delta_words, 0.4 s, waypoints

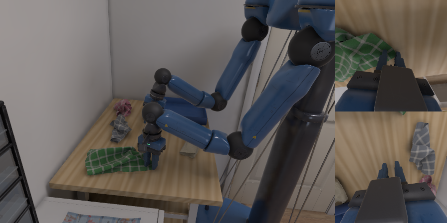R -56 506 915, -24 97 -8, -97 -23 9, 22. L -29 567 682, 1 100 0, 88 -1 -47, 24. Base. Camera 583, 3 44 90, 100 -6 0

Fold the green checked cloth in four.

R right 0 L left 2 down 5 away 1 tipaway 0 B500500500
